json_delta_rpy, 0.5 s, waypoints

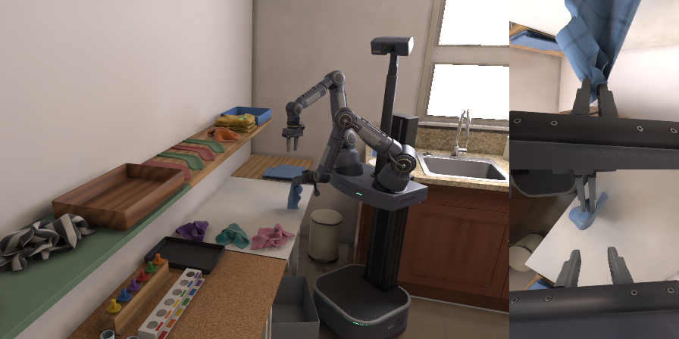R 338 -308 1102, 0 0 -100, 100 2 0, 36. L 326 -258 934, -3 -91 -41, 100 -4 0, 9. Base. Camera 1540 1276 1670, -49 -81 -33, -86 52 1

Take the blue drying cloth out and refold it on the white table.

{"right": {"position": {"x": -15.9, "y": -30.1, "z": 21.5}, "rotation": {"roll": -0.5, "pitch": -0.3, "yaw": 15.2}, "grip": 0.41}, "left": {"position": {"x": -0.1, "y": -0.5, "z": 1.0}, "rotation": {"roll": -0.2, "pitch": -0.2, "yaw": 0.0}, "grip": 0.05}, "base": {"forward": 0.1, "left": -0.1, "turn_left": 0.0}}
